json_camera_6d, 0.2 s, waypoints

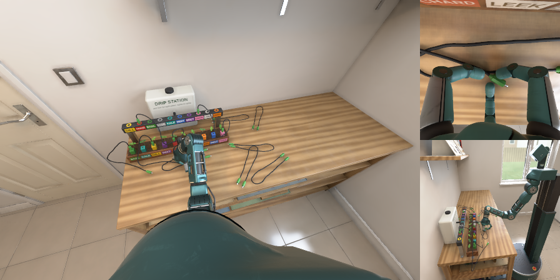R -136 140 798, 0 64 77, 97 17 -15, 24, tips 0 -20 136, 18 10 136, -18 10 136. Base. Camera 708, 0 -64 -77
{"arm": {"position": [-0.136, 0.140, 0.798], "rotation": [0.231, -0.748, 0.622, 0.973, 0.174, -0.151], "gripper": 0.024, "thumb": [0.000, -0.020, 0.136], "index": [0.018, 0.010, 0.136], "middle": [-0.018, 0.010, 0.136]}, "base": [0.000, 0.000, 0.000]}

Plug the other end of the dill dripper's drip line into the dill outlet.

{"arm": {"position": [-0.136, 0.146, 0.804], "rotation": [0.231, -0.749, 0.621, 0.973, 0.175, -0.150], "gripper": 0.025, "thumb": [0.000, -0.021, 0.137], "index": [0.018, 0.011, 0.136], "middle": [-0.018, 0.011, 0.137]}, "base": [0.000, 0.000, 0.000]}
